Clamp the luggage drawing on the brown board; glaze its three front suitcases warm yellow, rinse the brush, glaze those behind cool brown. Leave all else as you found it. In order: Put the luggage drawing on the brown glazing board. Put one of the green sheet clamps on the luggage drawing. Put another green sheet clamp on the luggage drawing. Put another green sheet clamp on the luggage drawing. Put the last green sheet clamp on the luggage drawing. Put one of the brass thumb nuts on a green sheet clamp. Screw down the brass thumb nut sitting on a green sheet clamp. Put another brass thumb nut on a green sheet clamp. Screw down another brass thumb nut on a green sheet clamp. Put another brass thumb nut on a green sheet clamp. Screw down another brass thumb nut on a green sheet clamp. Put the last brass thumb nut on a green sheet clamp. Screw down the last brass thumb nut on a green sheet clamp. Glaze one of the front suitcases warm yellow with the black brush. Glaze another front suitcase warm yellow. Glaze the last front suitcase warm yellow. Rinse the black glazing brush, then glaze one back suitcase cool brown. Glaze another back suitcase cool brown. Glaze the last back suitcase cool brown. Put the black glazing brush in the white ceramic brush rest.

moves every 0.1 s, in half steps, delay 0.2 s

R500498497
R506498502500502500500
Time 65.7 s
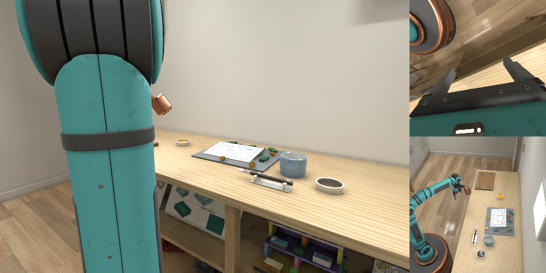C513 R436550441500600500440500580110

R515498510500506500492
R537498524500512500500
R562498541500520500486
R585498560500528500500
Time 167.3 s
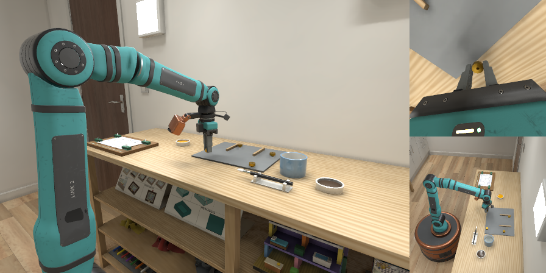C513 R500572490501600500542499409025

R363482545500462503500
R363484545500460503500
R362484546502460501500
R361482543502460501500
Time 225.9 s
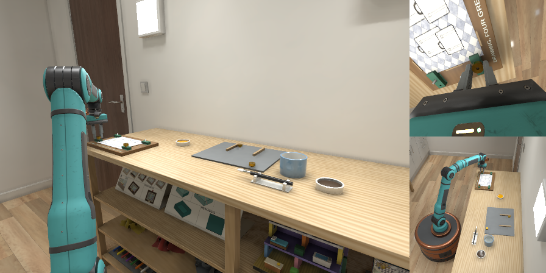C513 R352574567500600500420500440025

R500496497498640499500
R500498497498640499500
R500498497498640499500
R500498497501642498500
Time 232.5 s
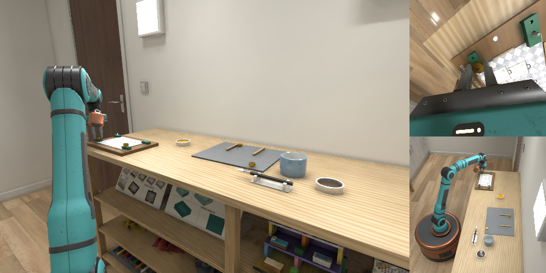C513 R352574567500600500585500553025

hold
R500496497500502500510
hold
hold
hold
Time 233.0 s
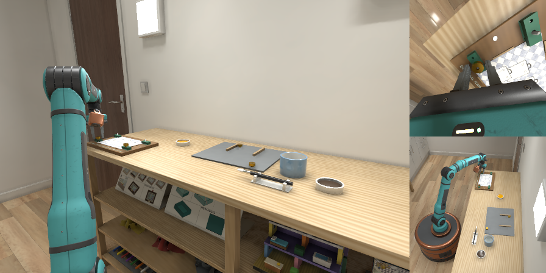C513 R352574567500600500585500552035

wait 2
R500486497
R502474497
R512460491500494500500
R526458483500488500500
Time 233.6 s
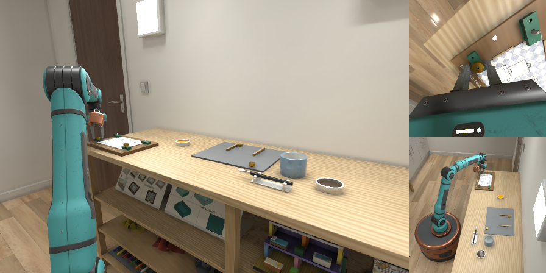C513 R352573567500600500585500552035

R555466469500476500500
R580478456500468500500
R602488445500458500500
R610492439500454500500
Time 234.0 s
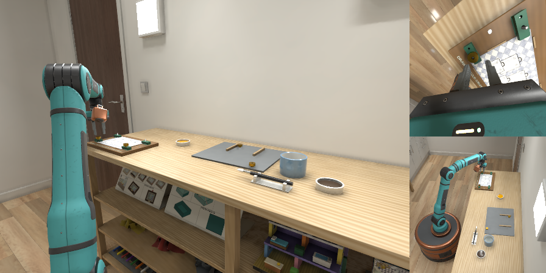C513 R359568563500600500579500561035

R614494437500452500500
R615494435500452500500
R616496436500452500500
R616496436501452498500
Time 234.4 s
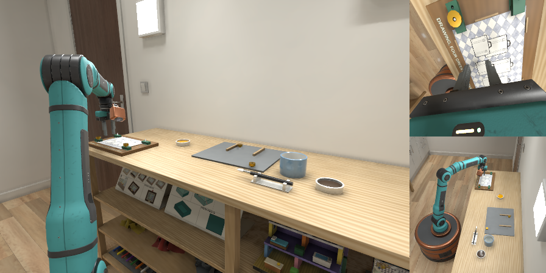C513 R378567553499600500559500580035

R616496436500452497500
R616496436500452497500
R616498436500450497500
R616498436501450498500
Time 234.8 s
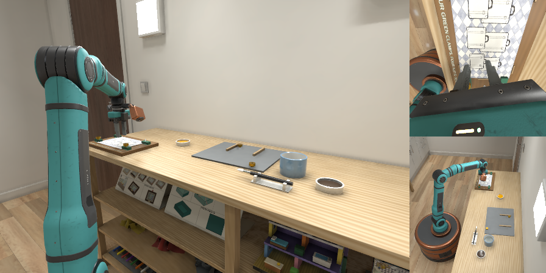C513 R395567544499600500538500593035

R616498436501452498500
R616498436500452500500
R616496436500452500500
R616498436500452497500
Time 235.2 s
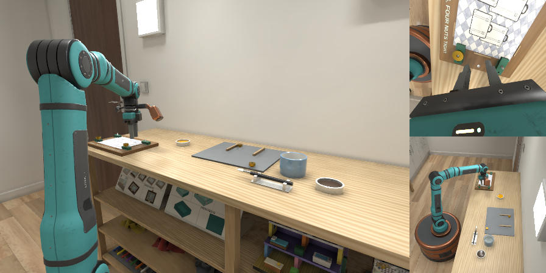C513 R415567533499600500510500600035

R616496436500452497500
R616498436501452498500
R616498436500450500500
R616498436501450498500
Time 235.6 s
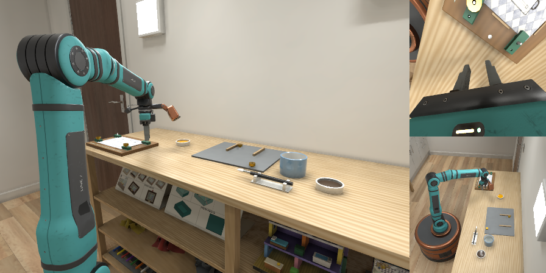C513 R436567522499600500478500598035

R616496436500450497500
R616498436500452497500
R616498436500452500500
R616498436500452500500
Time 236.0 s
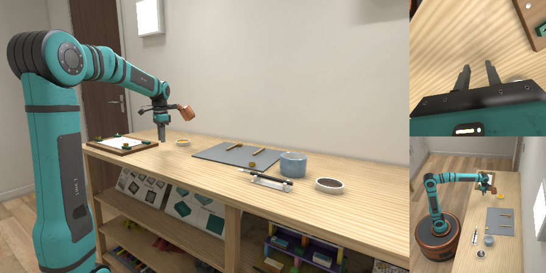C513 R456567512500600500451500587035

R618496435501452498500
R616498436500452497500
R616498436500450497500
R616500436500450500500
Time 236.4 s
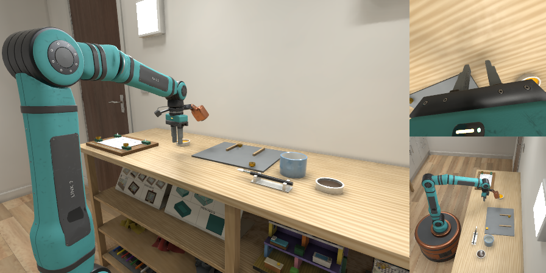C513 R476567501500600500429499570035

R616500436500450500500
R616500436500452500500
R616502436500452497500
R616502436500452497500
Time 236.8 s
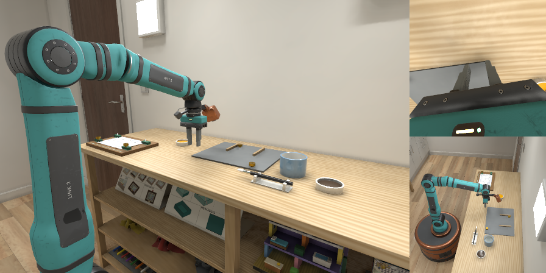C513 R493567492499600500413499550035

R616504436500450497500
R616504436500450500500
R616504436500450500500
R616504436500452500500
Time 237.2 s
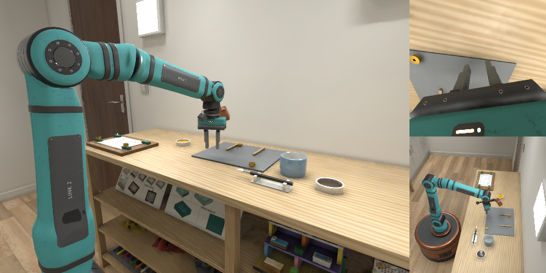C513 R512568482500600500403500523035

R616504436498452499500
R615506438498452499500
R607508442498454499500
R595508448500460500500
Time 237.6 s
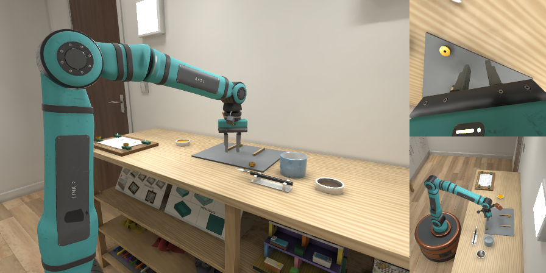C513 R535569470499600500400499491035

R568512462501470498500
R541516477
R517514488498492499500
hold
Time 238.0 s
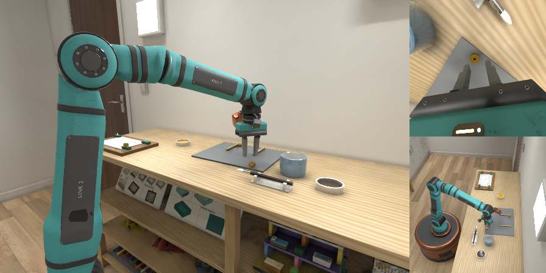C513 R548572463499600501404500472035

hold
hold
hold
hold
R499498502
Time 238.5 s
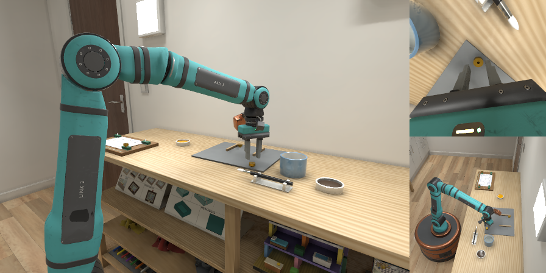C513 R549573462500600500404500471035

hold
hold
R497498500
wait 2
R498504499
R498512499
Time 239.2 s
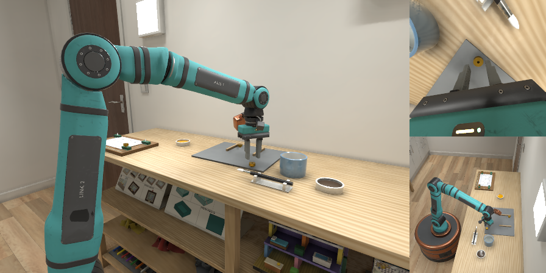C513 R548573463500600500404500471035

R498524499
R498532499
R498530499
R498524499
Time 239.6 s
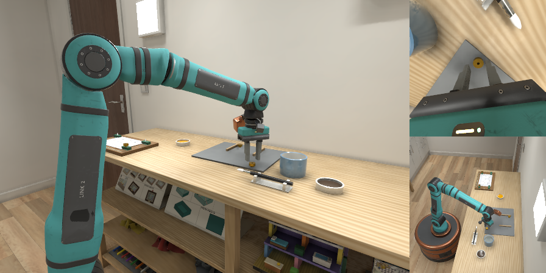C513 R548577463500600500404500471035

R497514500
hold
hold
R498498499501500498465
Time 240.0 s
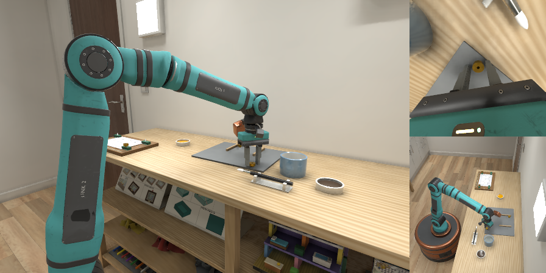C513 R548580463500600500404500471035

hold
hold
hold
hold
